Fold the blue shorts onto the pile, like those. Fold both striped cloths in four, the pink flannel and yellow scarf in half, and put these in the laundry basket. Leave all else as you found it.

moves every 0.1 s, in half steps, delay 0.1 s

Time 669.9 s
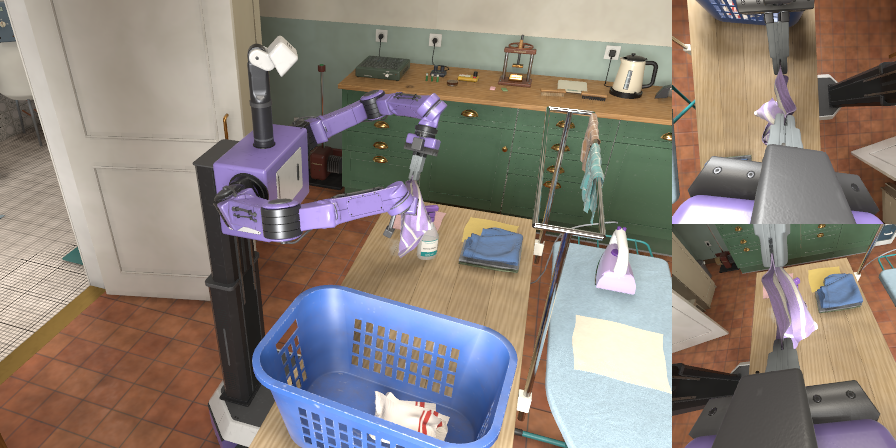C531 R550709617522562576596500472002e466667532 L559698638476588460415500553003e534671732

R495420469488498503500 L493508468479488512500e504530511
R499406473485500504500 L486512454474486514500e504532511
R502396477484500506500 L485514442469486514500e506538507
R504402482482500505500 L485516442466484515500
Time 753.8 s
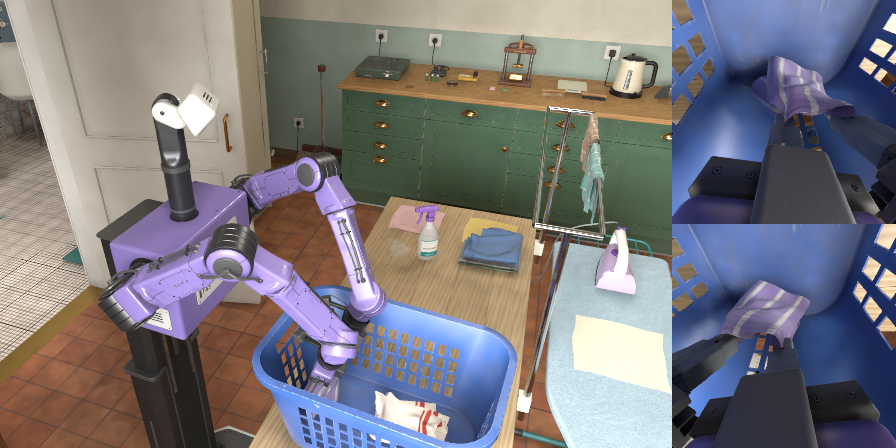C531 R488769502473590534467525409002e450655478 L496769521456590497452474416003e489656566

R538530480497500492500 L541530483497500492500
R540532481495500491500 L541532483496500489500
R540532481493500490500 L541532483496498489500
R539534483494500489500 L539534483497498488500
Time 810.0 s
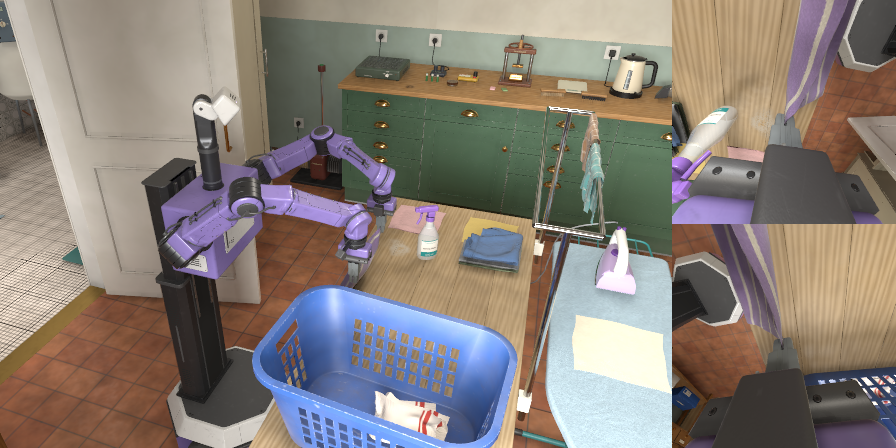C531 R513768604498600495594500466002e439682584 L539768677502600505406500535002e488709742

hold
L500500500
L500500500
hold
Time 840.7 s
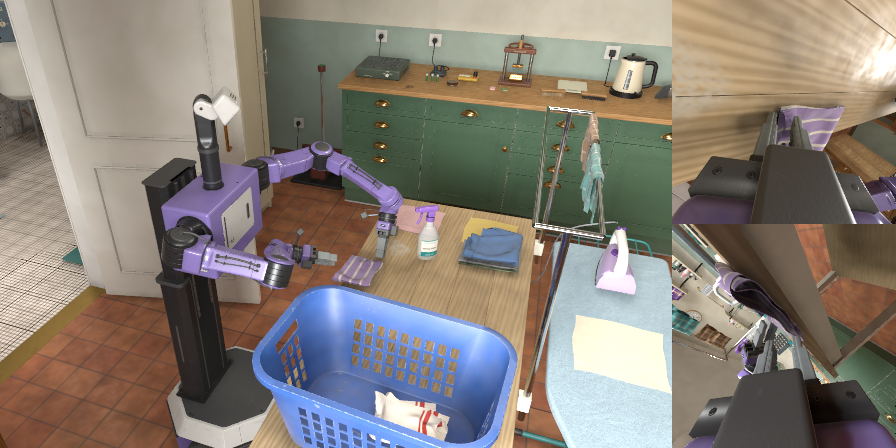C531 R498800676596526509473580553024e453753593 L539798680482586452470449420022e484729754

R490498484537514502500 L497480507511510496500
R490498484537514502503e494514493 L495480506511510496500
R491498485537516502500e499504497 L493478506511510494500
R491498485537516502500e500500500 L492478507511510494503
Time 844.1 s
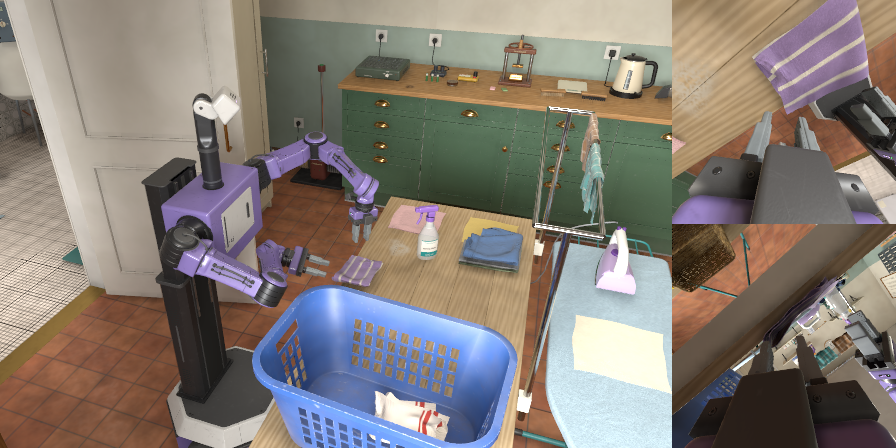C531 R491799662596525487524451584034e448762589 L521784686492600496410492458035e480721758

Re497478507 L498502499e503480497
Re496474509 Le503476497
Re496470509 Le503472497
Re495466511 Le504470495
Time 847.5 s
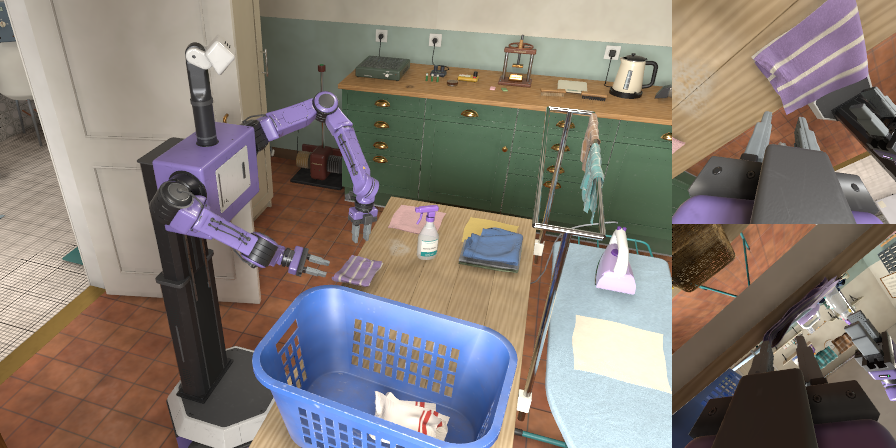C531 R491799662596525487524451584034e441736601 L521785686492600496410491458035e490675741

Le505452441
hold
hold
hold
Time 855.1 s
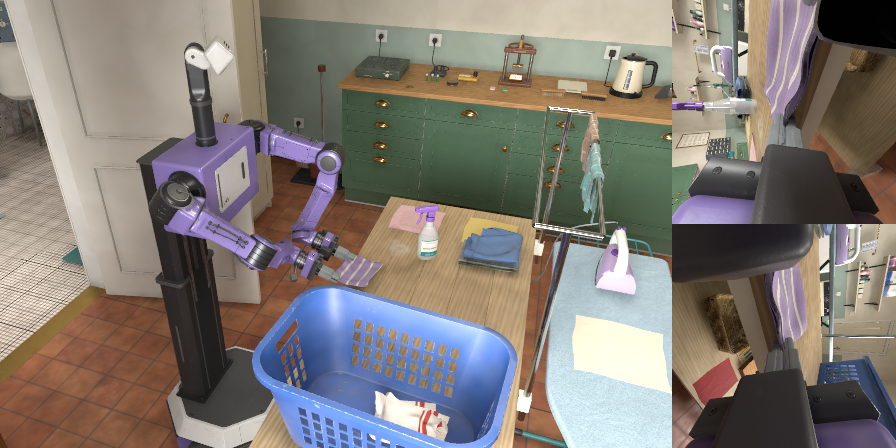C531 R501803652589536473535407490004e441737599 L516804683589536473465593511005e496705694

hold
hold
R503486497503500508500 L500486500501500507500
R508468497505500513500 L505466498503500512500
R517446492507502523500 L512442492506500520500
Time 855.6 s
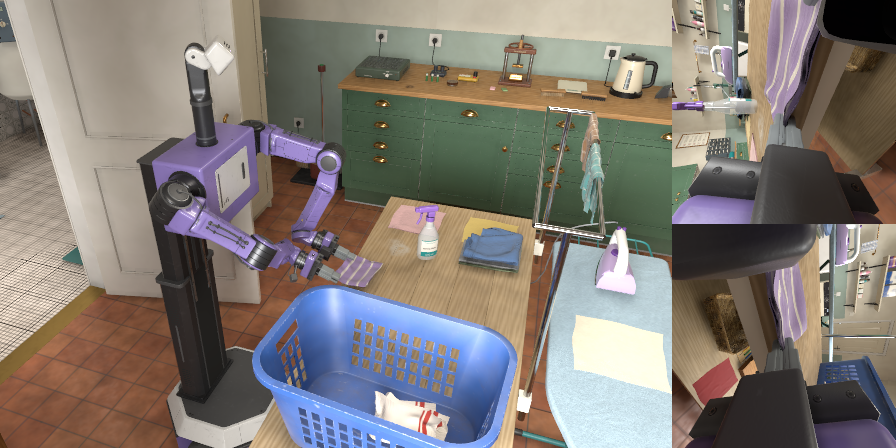C531 R501802652588538473537408489004e443735596 L515802683588539473463592511005e496701693

R523434489509502528500e528456449 L520430490509500528500
R532428484510500535500e530448445 L524428487512500536500
R537432482511500538500e526446448 L528434487513500539500
R539444483511500538500e522448457 L532444488513498539500e451364473
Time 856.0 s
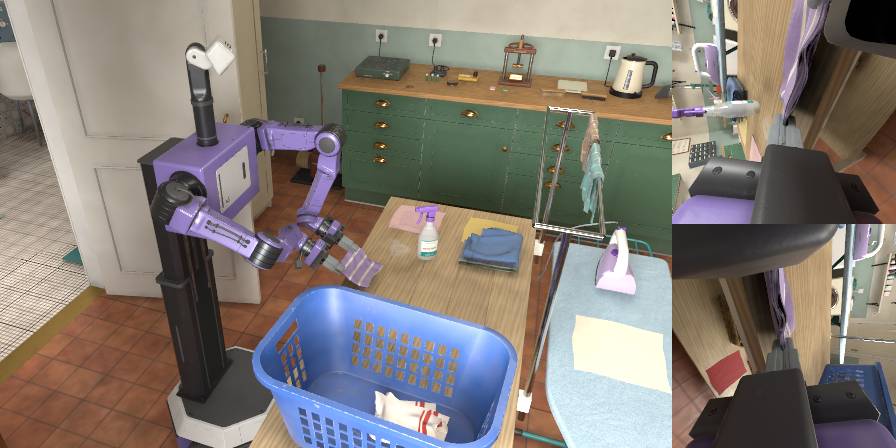C531 R506790650579556475554417484004e448725587 L519790681579556475446583516005e492674684

R538456484512500536500e517458468 L534456489512498536500e472388542
R534470487510500531500 L529470489510498531500e499420612
R529480489507500523500 L523480489506500525500e505448613
R518490495505500513500 L515490491503502517500e502474567
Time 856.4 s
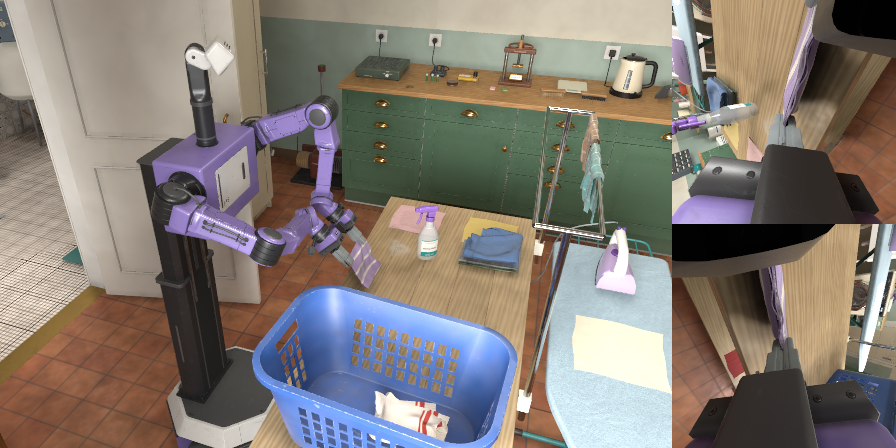C531 R512783647566572480569431479004e450720582 L525783679567572481431570521005e489659692

hold
R500498496501500503500
hold
hold
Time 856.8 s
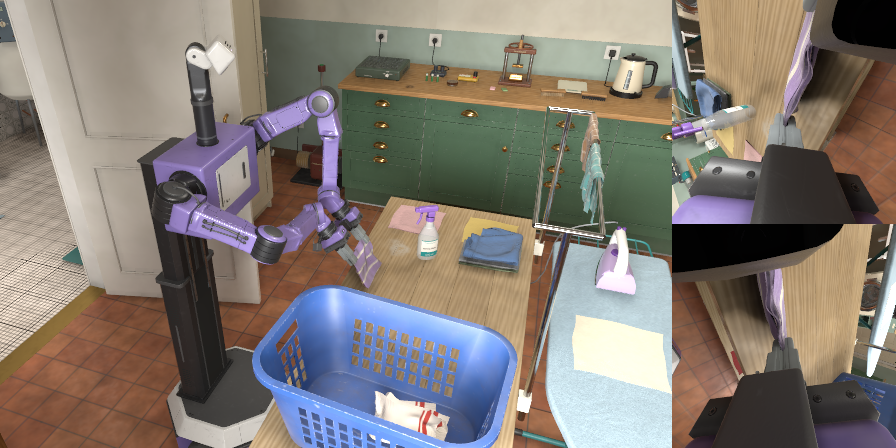C531 R514781647561577481573436478004e451718581 L526781678561577481427564523005e489656700

hold
hold
hold
L502502501
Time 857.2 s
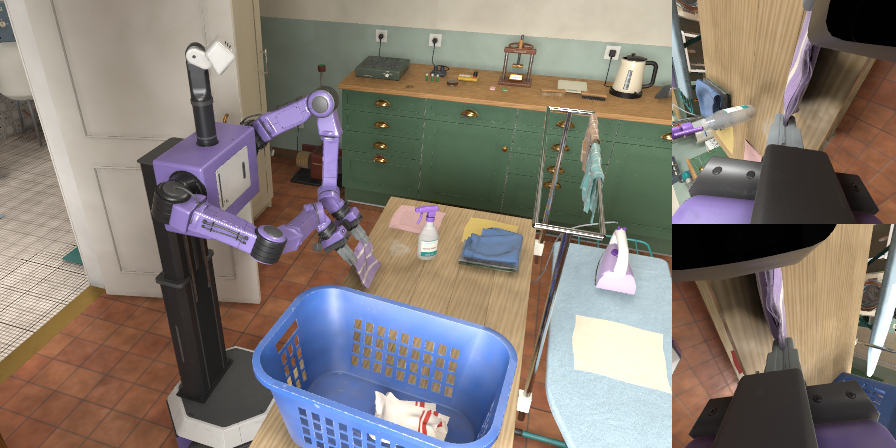C531 R515781647561577481574436478004e451718581 L527782678561577481427564523005e489656700

L501502503
hold
L499500502
hold
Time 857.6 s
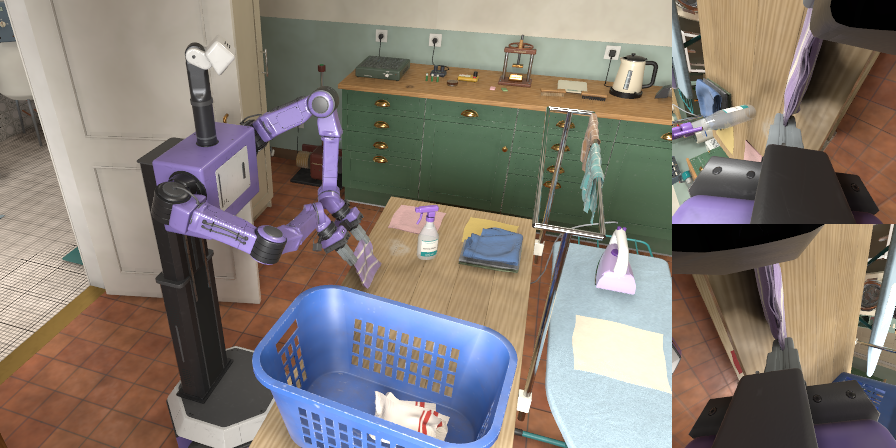C531 R515781647561577481574436478004e451718581 L527782679561577481427564523005e489657700

hold
Le504502520
Le510510555
Le513520587
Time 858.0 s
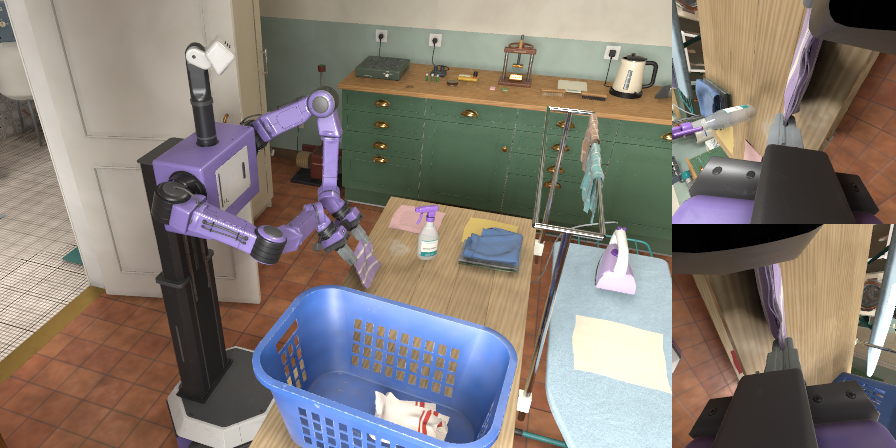C531 R514781647561577481573436478004e451718581 L527782679562577482427564523005e490657704

Le512528603
Le508536607
Le502542605
Le497548598
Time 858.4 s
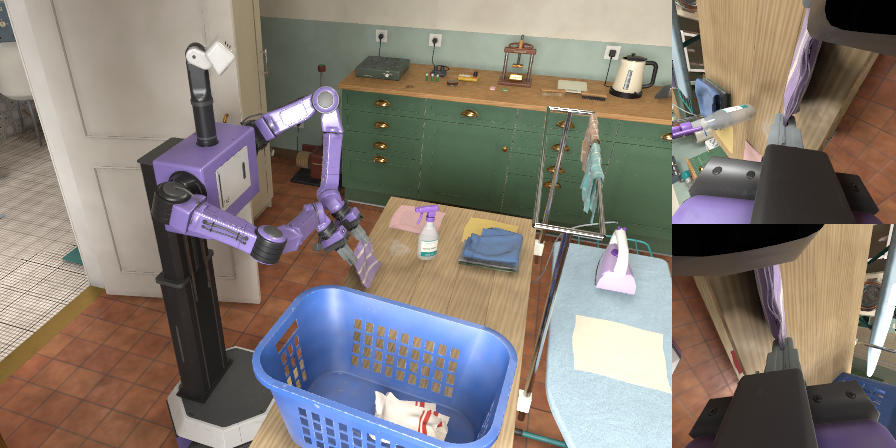C531 R515781647561577481574436478004e451718581 L527782679561577482427564523005e492663723

Le491554597
Le486560593
Le481566588
L500500500e478564582
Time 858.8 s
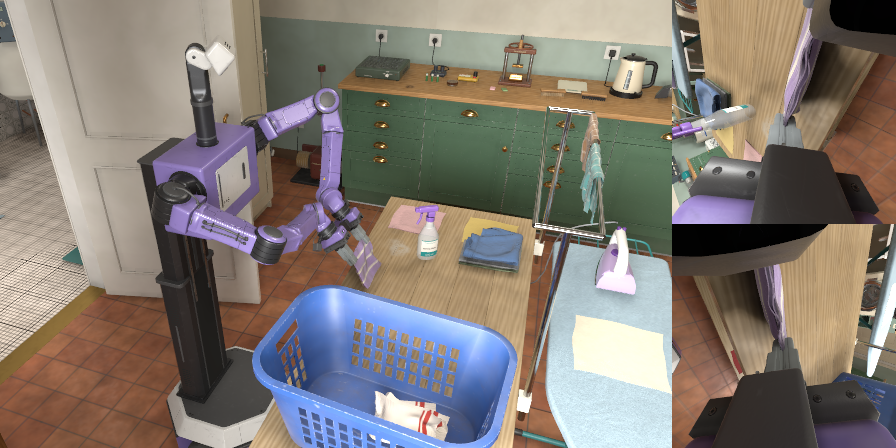C531 R514781647561577481574436478004e451718581 L527782678561577482427564523005e490674741

Le481550555
hold
hold
hold
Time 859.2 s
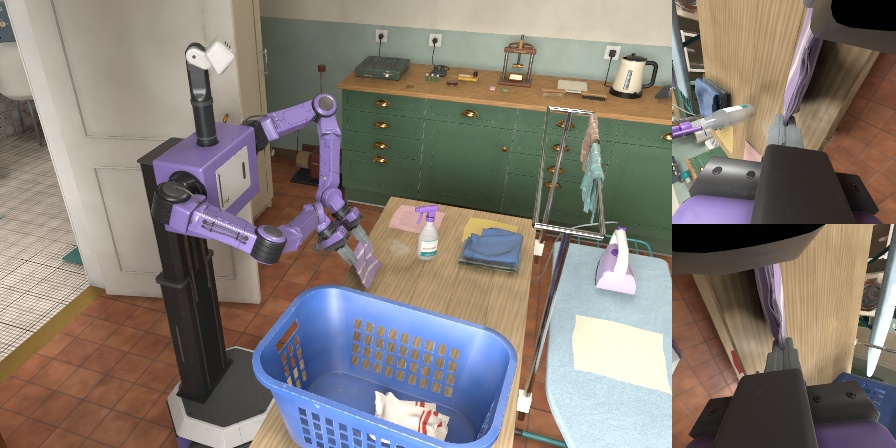C531 R514781647561577481573436478004e451718581 L527782679561577481427564523005e487680748

hold
hold
R515490491502502510500 L514490493504500511500
R530478483506502520500 L526478486508502521500
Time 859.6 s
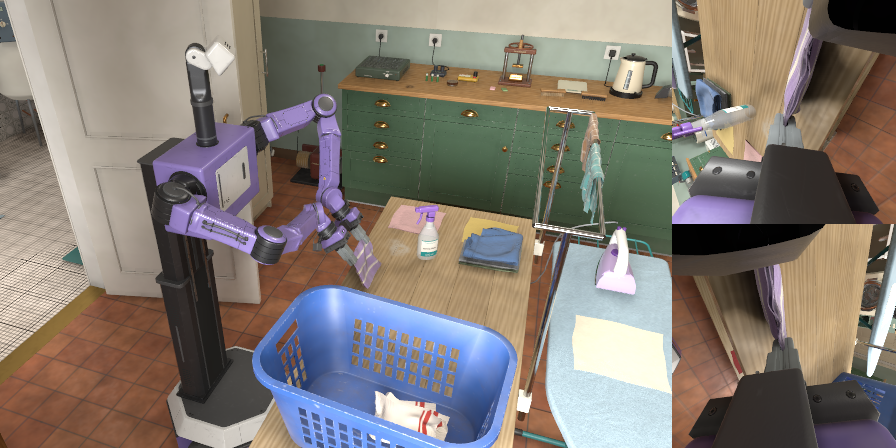C531 R514781647561577481573436478004e451718581 L527782678562577481427564523005e487680748

R539472478509502528500 L536470479509502528500
R535472477511502529500 L532472477508502530500
R529474480511502529500e504486500 L527474479510500531500
R524476482511502529500e503490503 L524474482511500529500
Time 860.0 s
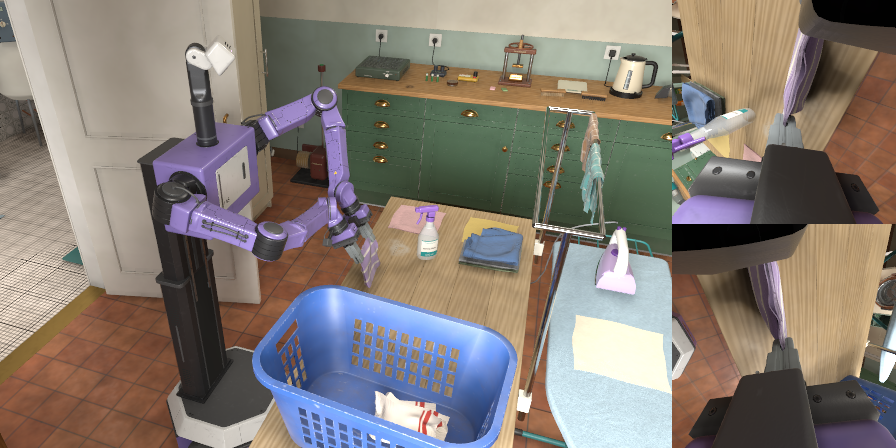C531 R521776643547587485583451473004e453714581 L533777675547587485417549527005e489666735

R518476484508500530500e504490511 L518474484511500529500
R515476483508500530500 L516476483508500530500
R509476484510502531500 L509476484510500531500
R505474485510502531500 L502474486509502533500
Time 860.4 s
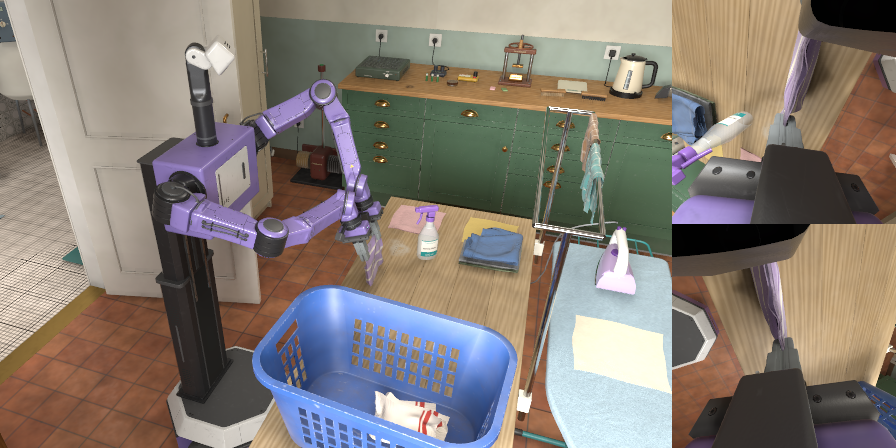C531 R524773640531594490590467471004e453712582 L536773672532594491410533529005e489660727

R500466485510504531500 L498466486511502534500
R496458485510504531500 L494456484509502533500
R491442481511508529500e509476513 L490442480508500530500
R489432477511512525500e505472498 L487432476507496528500
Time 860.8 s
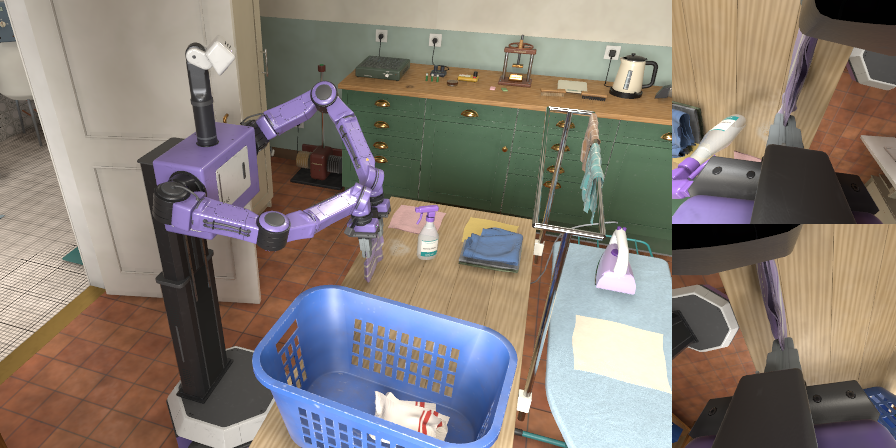C531 R525765637509600497594490467004e455707585 L537766669510599497406510532005e490661725

R485434475509522515500e503474479 L483434475502484519500
R480446477506530507500e499478464 L479446475499474511500
R474456479505534503500 L471458476496466505500
R471462482504536500500 L467462476496464505500
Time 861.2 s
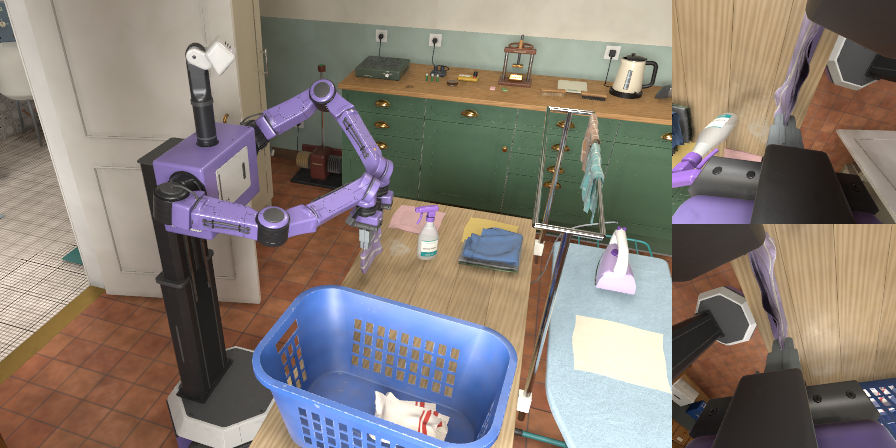C531 R522754633501600502588500453004e455703579 L533754664499600499402500521005e489657723

R467462480504538500500 L465462475496462505500
R466462482504538502500 L465460475497462503500
R465460480505538503500e485482451 L463460474497462503500
R464458479505538503500 L462458473496462505500
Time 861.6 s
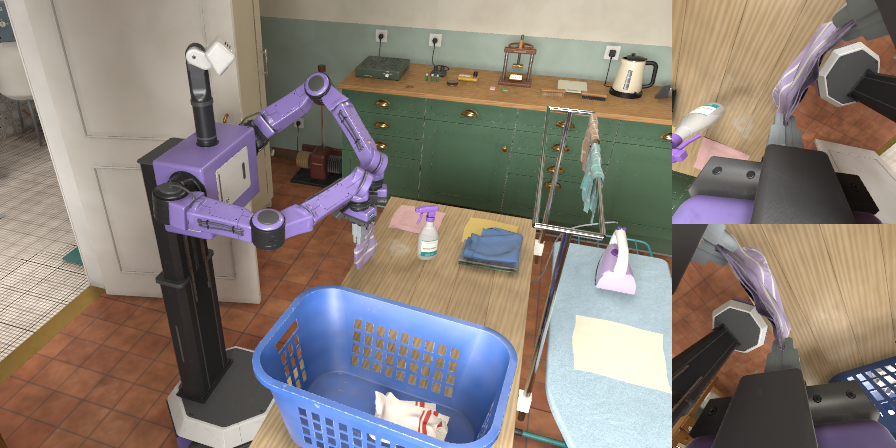C531 R516747629502600504575502433004e453698570 L527747660498600496400498497005e484650721

R462456478505538503500 L460456473497462505500e478468494
R461456480505536503500 L458456472497462505500
R459456479505536503500 L456456471497464505500
R459456479504536502500e477470454 L456456471496464505500
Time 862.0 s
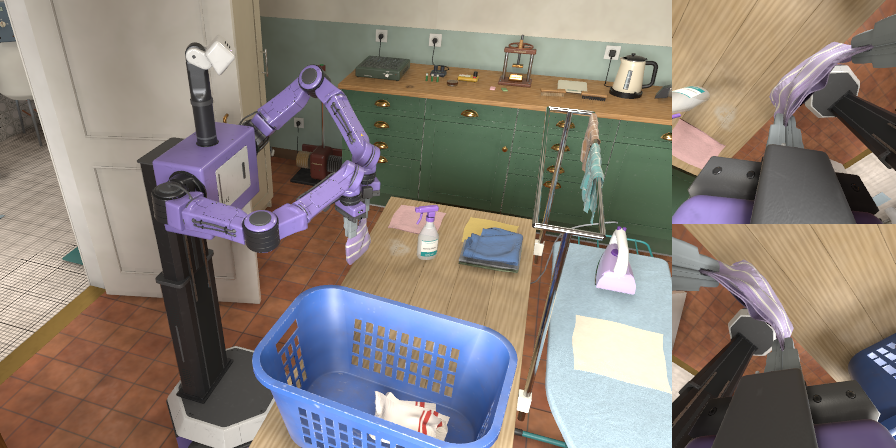C531 R509738626502600508557505418004e449693560 L519739654497600493404495473005e480643720

R457454478504536502500e475468458 L456454471498464504500
R457452478503536503500e473464459 L455452473498464504500
R457452478505536504500e472462461 L455450473498464504500
R455452479505536504500e469462462 L453452474499466506500
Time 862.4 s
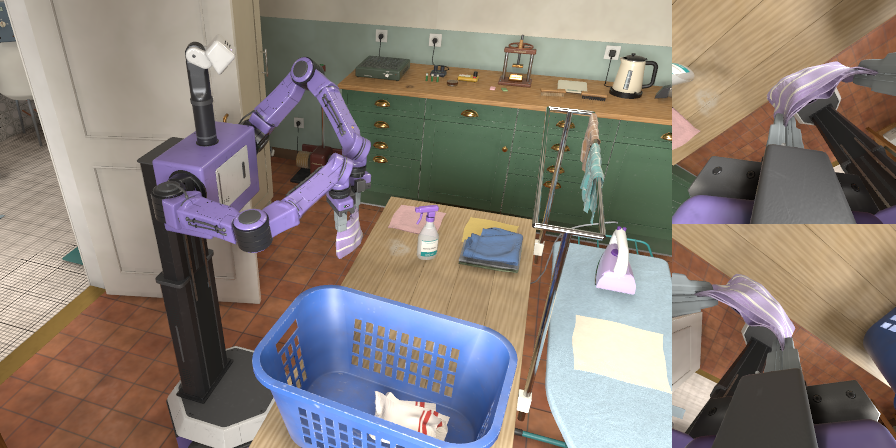C531 R501730622504599510536508407004e444687553 L511730649497599490413492452005e473637718

R456450480503536503500e469458466 L452450476499466506500
R454448481503534503500e467456467 L451450477499466506500
R454448481503534503500e467454472 L453446478500466504500
R453446483503532503500e466456473 L454444481500468504500
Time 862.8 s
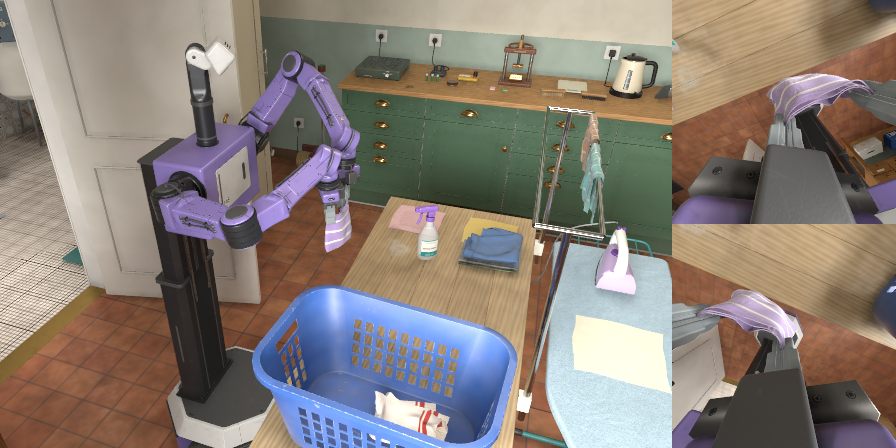C531 R493720619504599512515511402004e438679546 L502721644495599488425489434005e465630716

R453444483502530505500e466456478 L454444485501470503500
R454440485500526504500e467454480 L453442487501474503500e459480508
R454436485500524504500e464452483 L452438489501476503500e473488521
R453434487500522504500e463450485 L453436492503478503500e487496529
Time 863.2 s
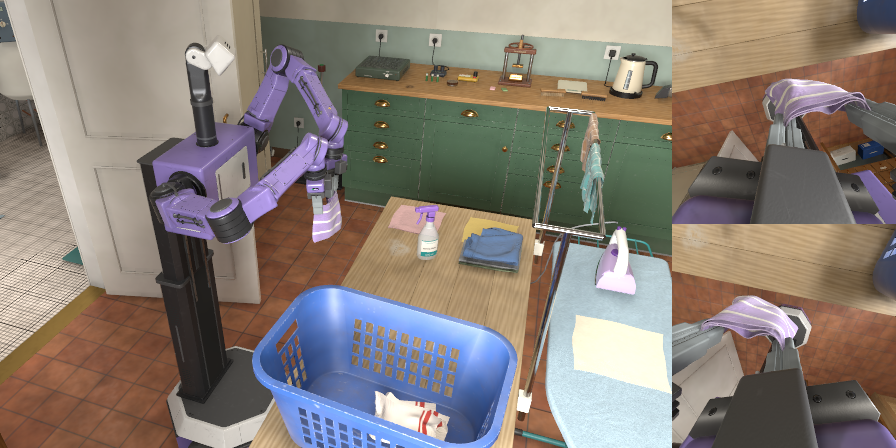C531 R484710616504599513498513401004e432671543 L493710640496599487438487423005e458626717

R450432488500524504500e459450488 L452434495503478503500e492500532
R454436490499522502500e462452491 L455436497503480503500e494502528
R467456491499516502500 L470456499501484503500e495502520
L488478503e498500510
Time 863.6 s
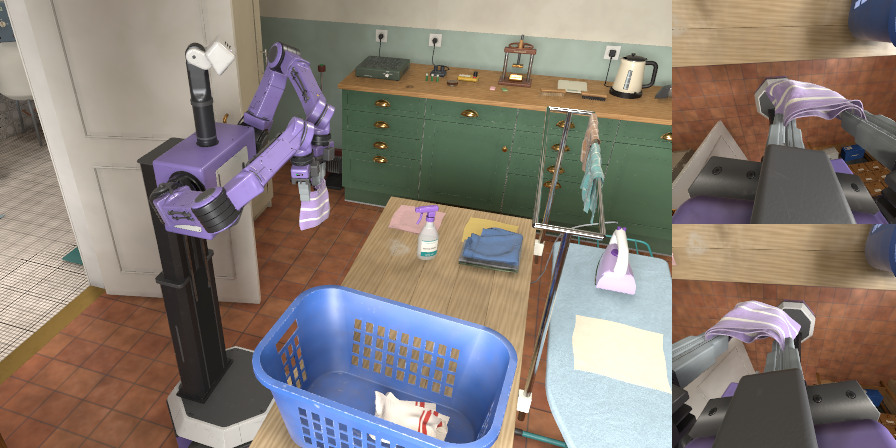C531 R475698615505599513486514402004e426664541 L483698638495599487448486416005e457626722

R499494493
hold
hold
hold
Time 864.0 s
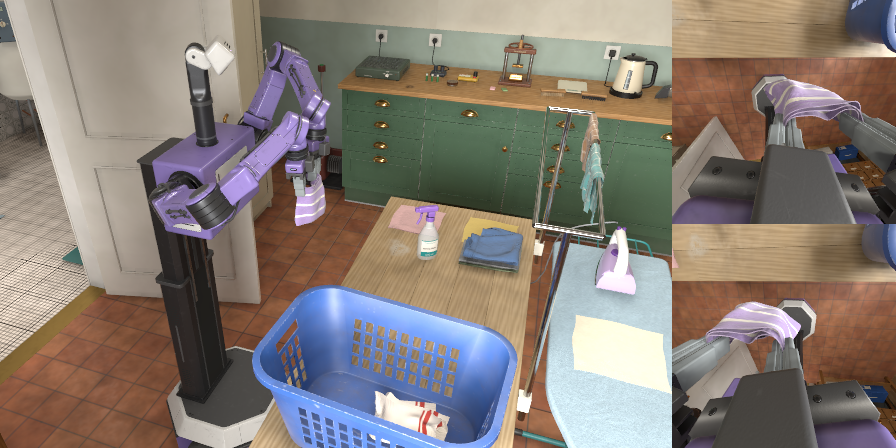C531 R474696615504599514484514402005e425663541 L482697637494599486450485415005e457627722

hold
hold
hold
hold
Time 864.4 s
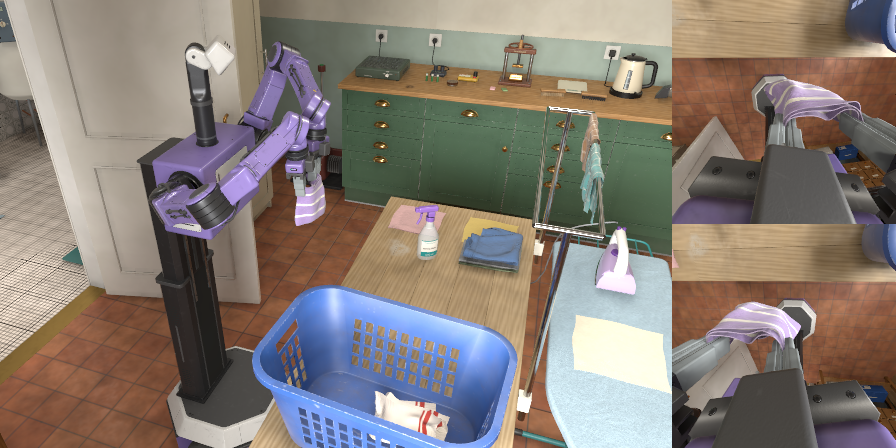C531 R474696615504599514484514402005e425663541 L482697637494599486450485415005e457627722

R503500495496496500500 L506502507503506497500e507504503
R501500494496488500500 L506500507504514495500e517510506
R501500494494478499500 L505500509504522495500e528516511
R502500492495474497500 L507500510504526495500e536522512
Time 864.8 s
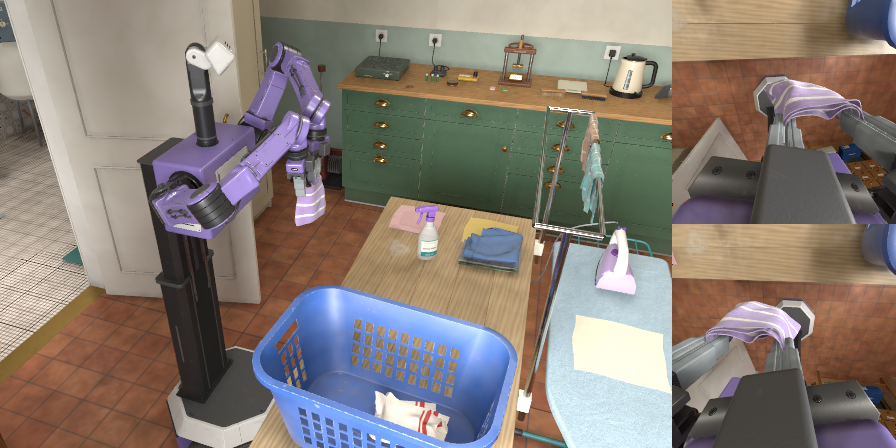C531 R474696615504599513490513401004e426663541 L482697637495599488444487418005e460628723

R502500492493468497500 L506502507504532495500e539526511
R502500492493462497500 L506500507503538493500e532522508
R501500494492460498500 L506500507505540494500e523516502
R500500496492458498500 L504500506505542494500e518512499
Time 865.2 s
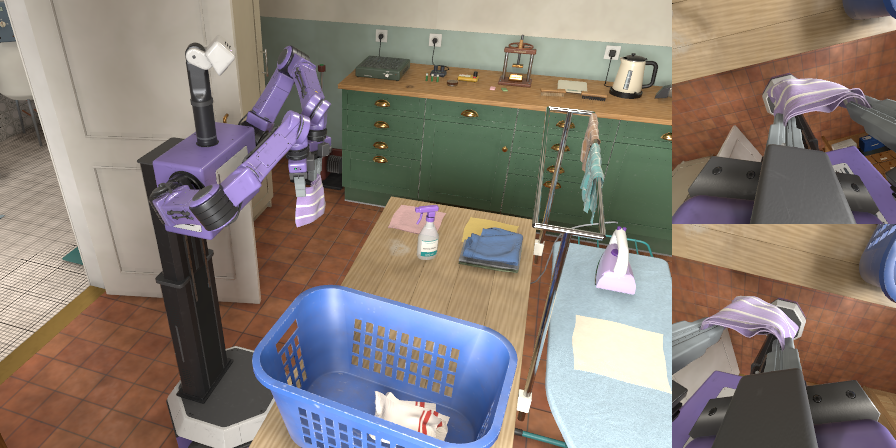C531 R474696614503599510511509401004e427665542 L483697638496599491428491431005e465632725

R497500497491462500500 L502500505505538494500
R499500497493466501500 L503500503504534495500
R499500497494472499500 L503500503504528495500
R499500497496476500500 L501500503503524497500
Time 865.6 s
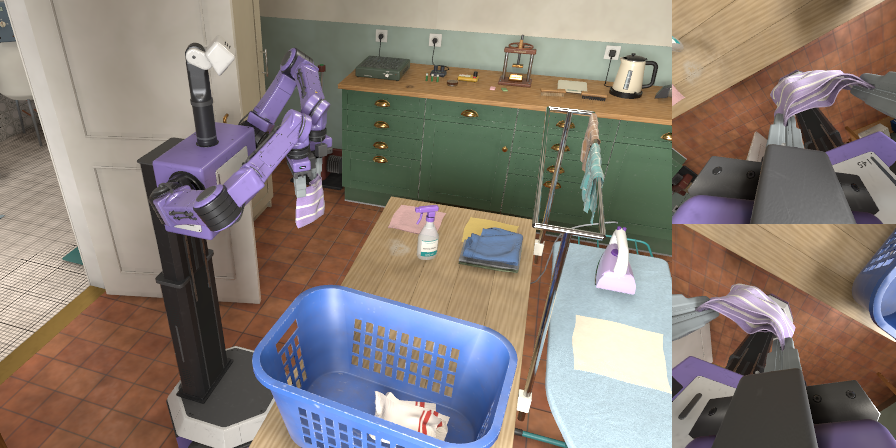C531 R473696613501600506532505405004e429665543 L483697639498600494415495448005e467633724

R499500497498484499500
hold
L500500500500502500500
hold
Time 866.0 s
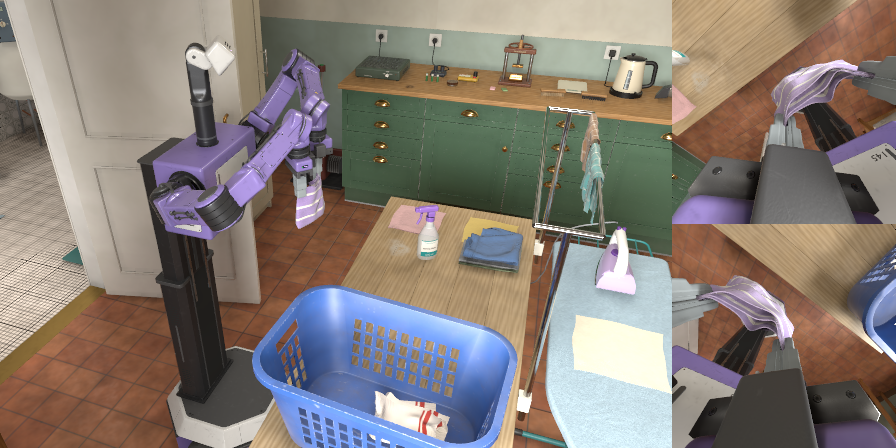C531 R473696613501600504542503409004e429666543 L483697640498600496410497457005e468634724

hold
hold
hold
hold
L498498499
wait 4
B500500498
B500500493
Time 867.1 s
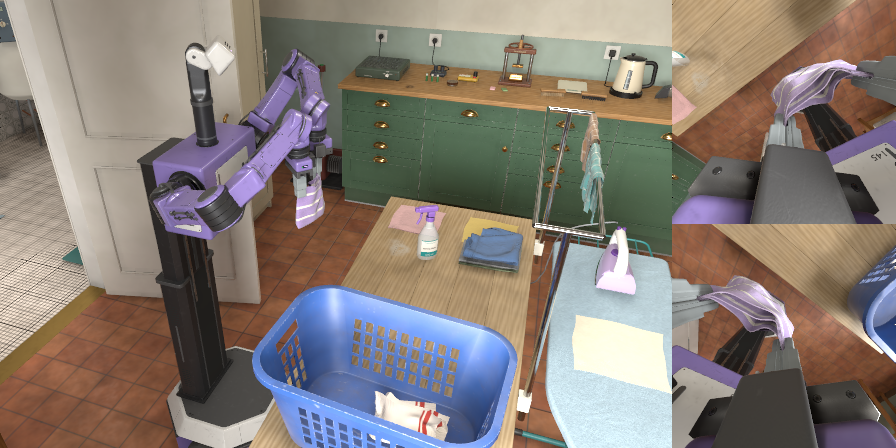C531 R473696613501600504542503409004e429666543 L483697640498600496410497457005e468634724

B499500485
B498500476
B498500468
L497500497 B497500461
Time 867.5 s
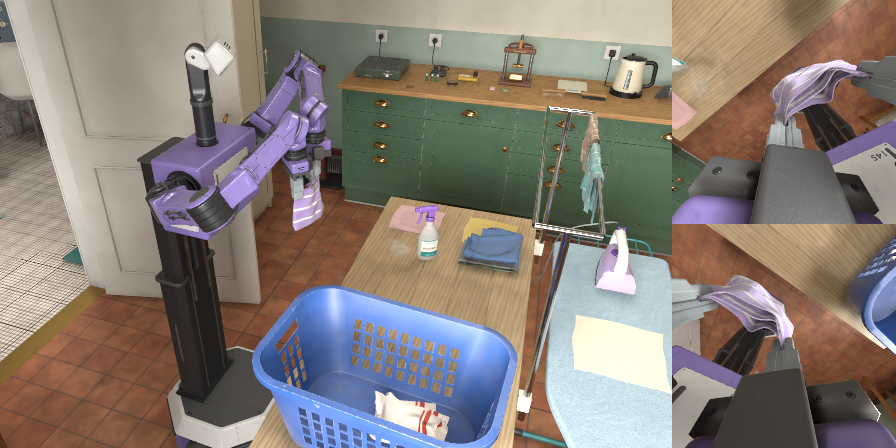C531 R470696608502600504536503407004e421666541 L481697634498600496407497463005e472634719

R499500497 B497500454
B496500448
B496500442
R498500499 L498498499 B496500436
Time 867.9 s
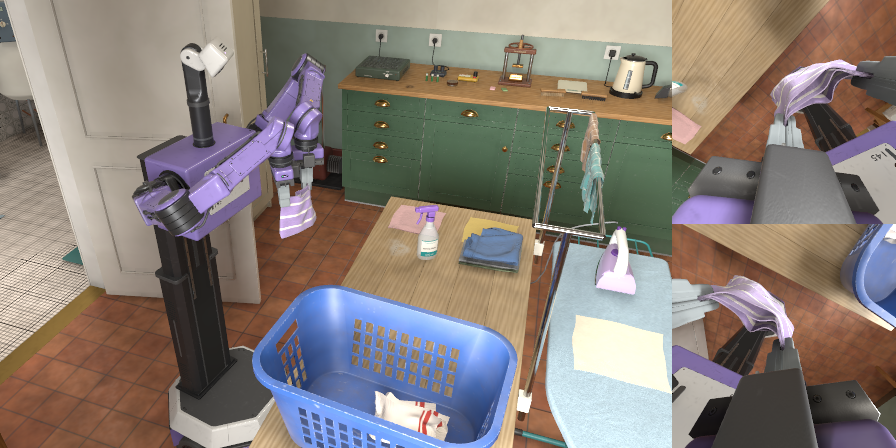C531 R460696596502600504522503402004e401666538 L475697620497600497402497478005e478634706

B496500431
B495500427
R498500499500502500500 L498500499500502500500 B494500423
B494500420
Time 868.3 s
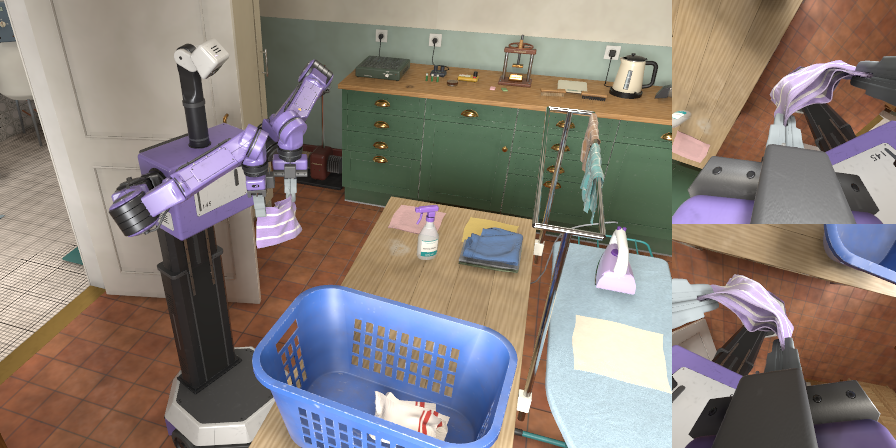C531 R443696583503600503500503400004e373666539 L463697603497600497400497500005e485634686

R497498501 B495500418
B495500417
B494500416
B494500416
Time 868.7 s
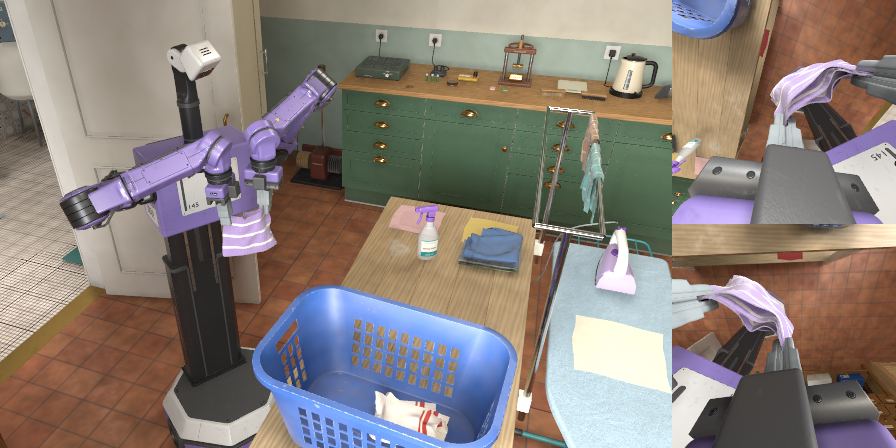C531 R423696574504600503478503403004e349666544 L447697589496600498403497522005e487634668

B494500417
B494500419
B495500421
B495500424
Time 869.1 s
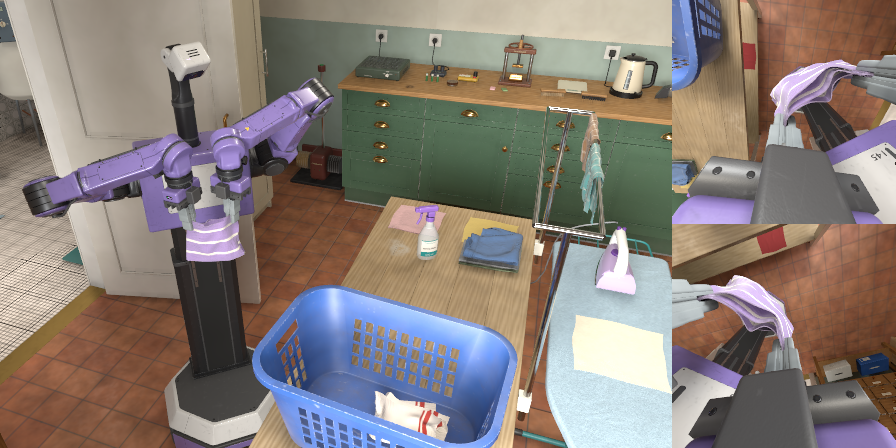C531 R399696569504600502455503411004e320666559 L426697578496600499411497545005e484634645

B495500429
B495500434
B496500439
B496500445
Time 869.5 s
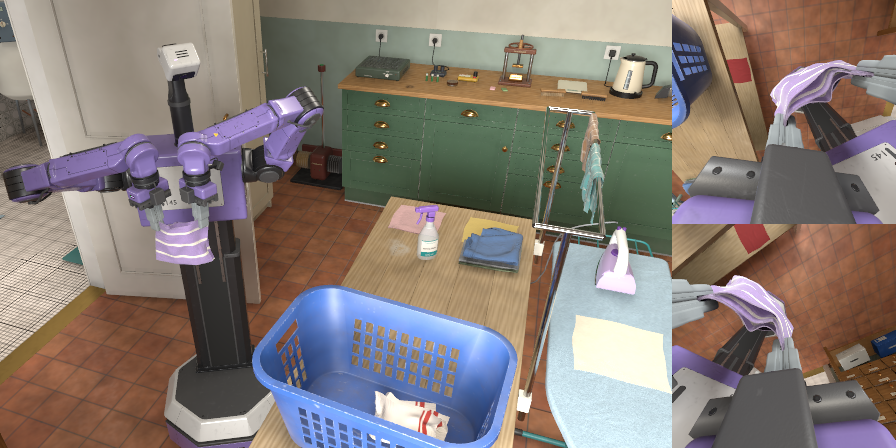C531 R377696570504600501435503424004e295666581 L405697572496600500424497565005e475634622

R502500501 B496500452
B497500459
B498500466
L503500499 B498500474
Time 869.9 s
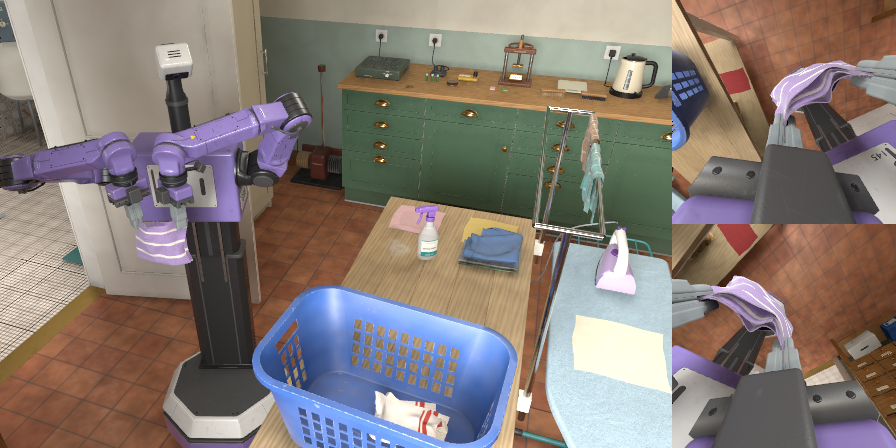C531 R364696573504600500426503433004e284666594 L393697572496600501433497574005e469634611

R503500499 L503500499 B498500482
B499500489
L504500502 B501500496
B508500500
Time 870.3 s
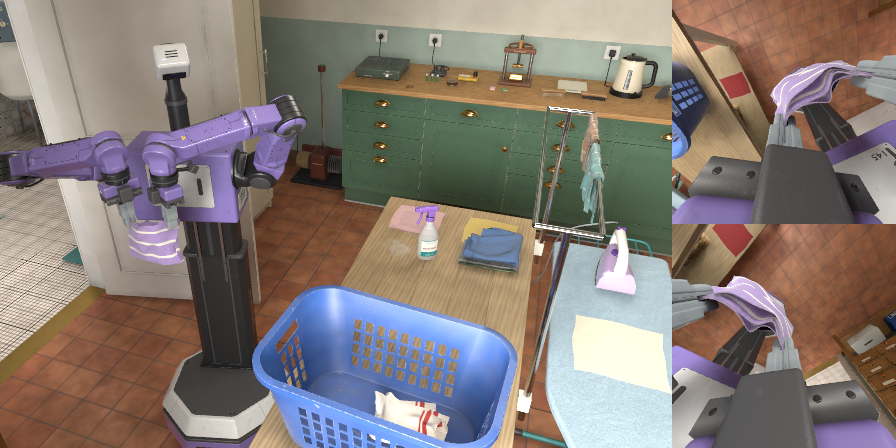C531 R361696574504600500423503436004e282666598 L389697572496600501436497576005e467634608

B519500502
R501502494 L501502494500500500500 B530500502
R499504488502500501500 B540500502
B549500502
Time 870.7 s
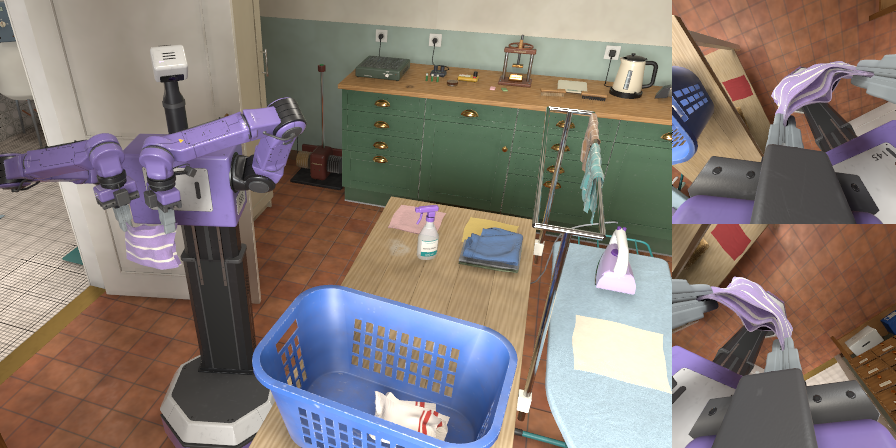C531 R360696563504600499423503436004e281665587 L388696561496600500436497576005e466634597

L499502493 B556500502
B561501502
R501500498 B565501501
B567500499
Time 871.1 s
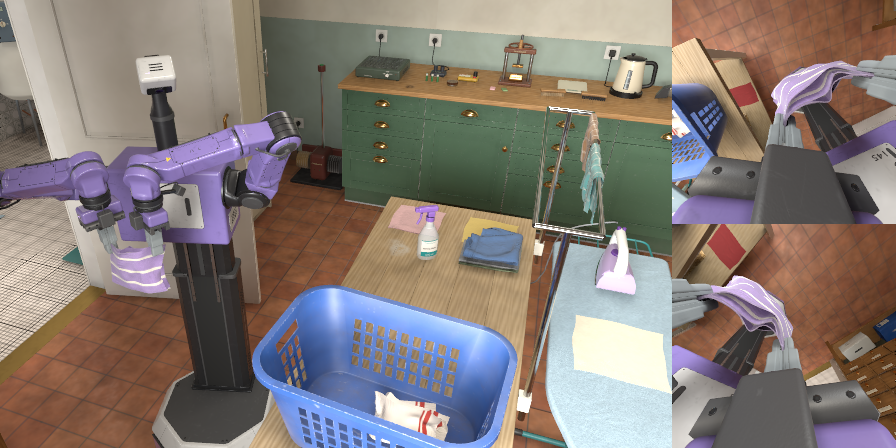C531 R359696536504600500424503435004e280665560 L387697534496600500435497576005e464634571

B566500498
B564500500
B560500500
B554500500
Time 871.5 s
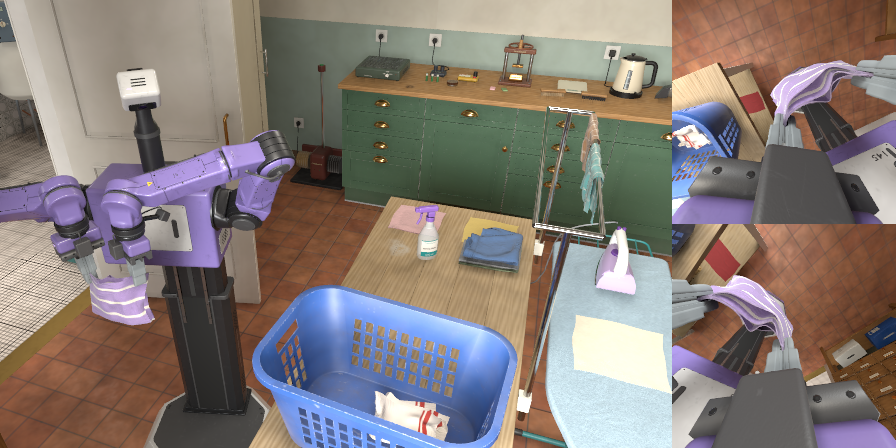C531 R356696511504600500424503435004e278665539 L385697509496600501435497576005e462634549

B547500500
B538500500
B528500500
B517500500
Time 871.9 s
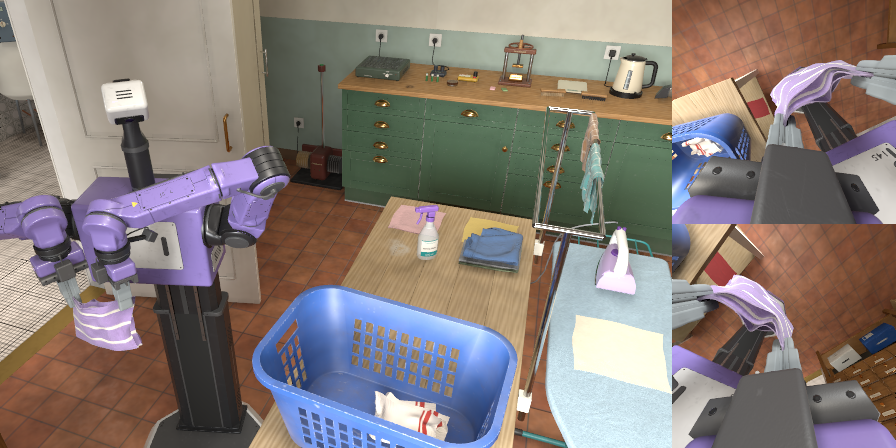C531 R355697490504600500424503435004e276665515 L383697488496600501435496576005e461634526

L500496509
B501500504
B502500511
B505500521
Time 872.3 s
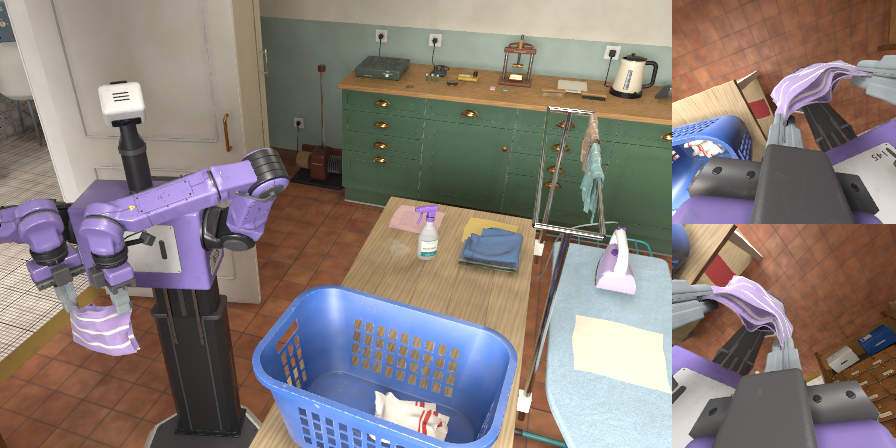C531 R356696490504600500425503434004e277665512 L385696488496600500434497575005e461634525

B506500529
B508501537
R503500497 L503500497 B510501544
B512501551
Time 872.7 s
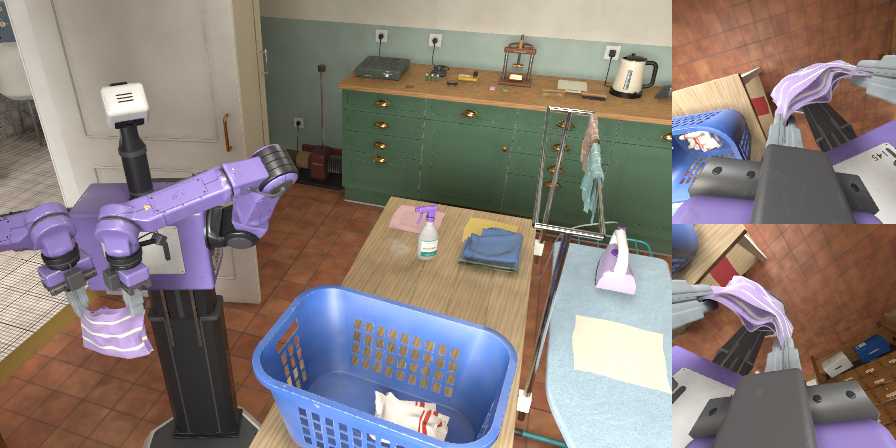C531 R366696483504600501432503427004e285665498 L395697485496600500426497568005e467634531

L503498503500498500500 B513501557
R502500501 B514501563
R503502499500498500500 B515501568
B516501572
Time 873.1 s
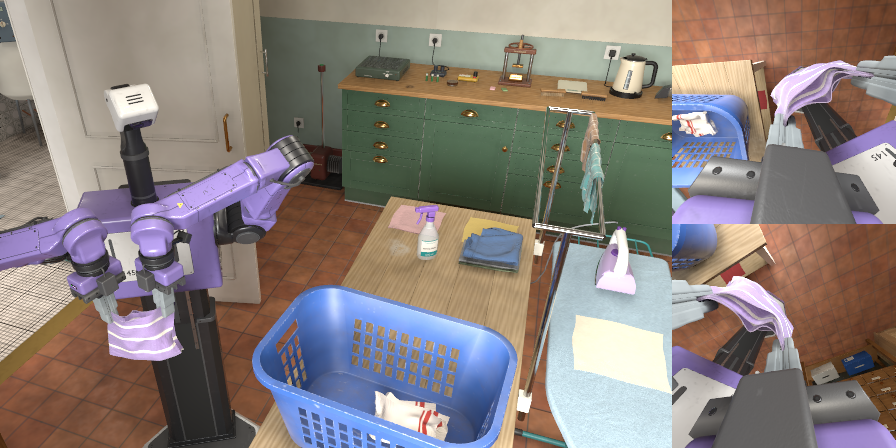C531 R385696478504600501447503415004e303665477 L413697484496600499415497552005e475634543

B517502576
L503500503 B518502579
L503500503 B518502580
B518502581
